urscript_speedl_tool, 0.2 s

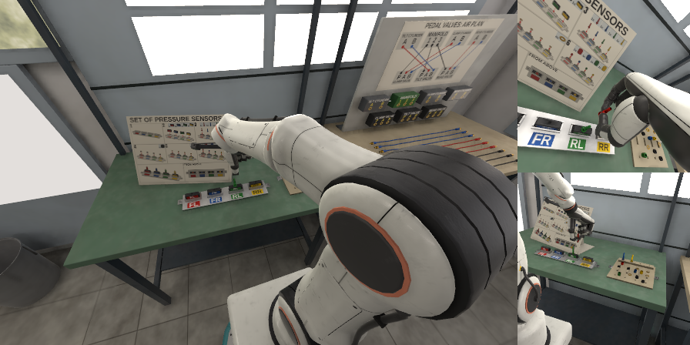R -90 520 558, 0 100 2, 2 -2 100, 0, tips 25 53 154, 27 78 156, 9 64 89, -14 60 80, -31 59 72. Base. Camera 1492, 0 70 72, 100 0 0

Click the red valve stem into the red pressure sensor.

speedl(in_tool([0.223, -0.081, 0.031, -0.01, 0.00, -0.19]), a=5)
rq_move(254)
set_thumb([0.000, 0.000, 0.000])
set_index([0.000, 0.000, 0.000])
set_middle([0.000, 0.000, 0.000])
set_ring([0.000, 0.000, 0.000])
set_little([0.000, 0.000, 0.000])
set_base([0.000, 0.000, 0.00])
